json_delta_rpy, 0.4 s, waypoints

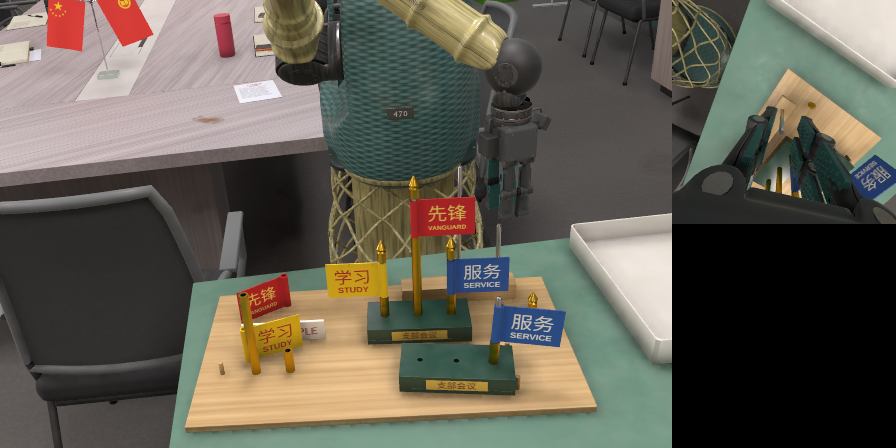R 655 171 192, 1 -1 -100, 94 35 0, 30. Base. Camera 1744 -5 765, -87 -9 -48, -6 99 -8

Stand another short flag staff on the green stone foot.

{"arm": {"position": {"x": -0.6, "y": 0.8, "z": -48.3}, "rotation": {"roll": 0.0, "pitch": -0.1, "yaw": 0.5}}}
